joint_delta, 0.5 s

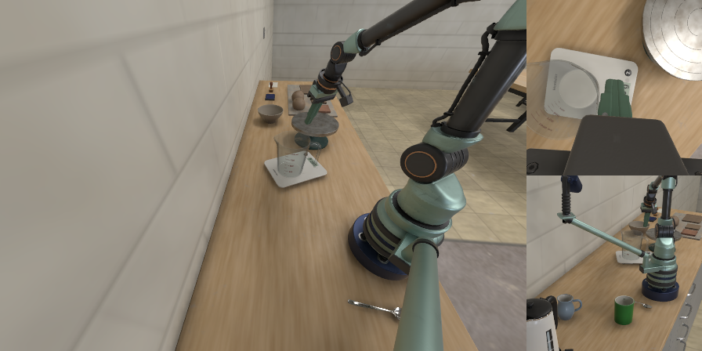R joints 15 -1 122 39 -2, 398 -110 1104, 34 -9 -94, -23 -97 1, 0. Camera 43 407 1411, 55 -47 -69, -65 -76 0

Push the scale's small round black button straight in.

R559676502318527501
